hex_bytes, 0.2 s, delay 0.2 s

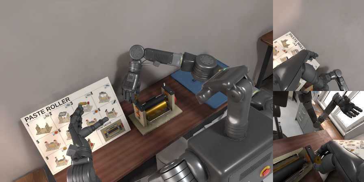R -102 835 818, 0 100 0, -44 0 -90, 24, tips 15 25 125, 21 63 126, 4 65 126, -12 62 122, -28 64 109. L -234 641 568, 52 -7 85, 86 3 -52, 96, tips 15 12 123, 21 -106 124, 4 -106 125, -13 -107 122, -28 -104 102. Base. Camera 1002, -8 69 72, 99 11 0

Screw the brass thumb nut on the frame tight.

7F97FA80481580BC35EAF7FA7F280780080080080080080080080080080080080080280280A800800800000800800800800800800800800800800800800800800800800800800
